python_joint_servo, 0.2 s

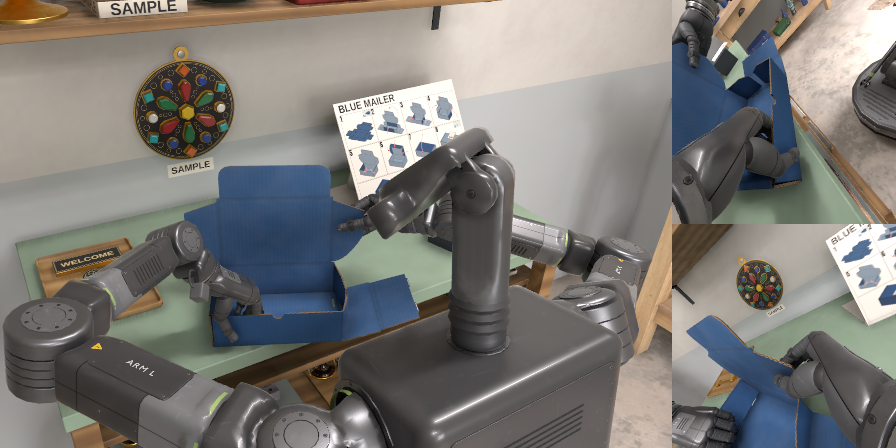R joints 68 63 -55 117 52 -31 104, 571 -148 962, 27 89 -37, 96 -28 2, 0, tips 15 39 124, 21 52 126, 4 51 125, -13 48 121, -28 49 109. L joints 107 38 -102 89 123 -61 -58, 517 103 832, 4 5 -100, 14 99 5, 10, tips 26 -36 122, 20 -62 125, 4 -60 124, -12 -60 122, -28 -58 109. Torso joints 173. Base. Camera -300 414 1569, 73 -46 -51, -51 -86 4
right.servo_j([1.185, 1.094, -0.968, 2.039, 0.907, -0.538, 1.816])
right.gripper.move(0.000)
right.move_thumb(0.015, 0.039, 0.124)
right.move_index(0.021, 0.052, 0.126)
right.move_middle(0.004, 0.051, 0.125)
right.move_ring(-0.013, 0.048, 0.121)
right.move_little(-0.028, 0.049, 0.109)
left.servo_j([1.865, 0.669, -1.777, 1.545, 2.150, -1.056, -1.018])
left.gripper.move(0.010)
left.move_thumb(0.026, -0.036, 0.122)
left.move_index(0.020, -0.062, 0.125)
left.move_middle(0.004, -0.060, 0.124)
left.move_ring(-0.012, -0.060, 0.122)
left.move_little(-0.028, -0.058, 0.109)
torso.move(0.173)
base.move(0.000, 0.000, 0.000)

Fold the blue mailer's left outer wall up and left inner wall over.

right.servo_j([1.192, 1.089, -0.968, 2.037, 0.909, -0.543, 1.813])
right.move_thumb(0.016, 0.060, 0.115)
right.move_index(0.020, 0.041, 0.121)
right.move_middle(0.004, 0.046, 0.123)
right.move_ring(-0.012, 0.046, 0.120)
left.servo_j([1.852, 0.667, -1.786, 1.533, 2.143, -1.072, -1.043])
left.gripper.move(0.000)
left.move_thumb(0.016, -0.039, 0.122)
left.move_index(0.021, -0.058, 0.124)
base.move(0.000, 0.000, 0.001)
